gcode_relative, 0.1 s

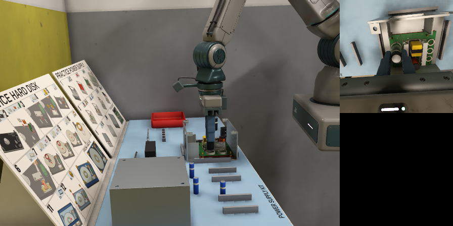R 450 180 76, 0 0 -100, 17 -98 0, 20. Base. Camera 422 1097 369, 15 -96 -24, -99 -14 -3

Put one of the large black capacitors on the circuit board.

G91 G1 X0.0 Y0.0 Z-1.7 A0.0 B0.0 C0.0 S0.0
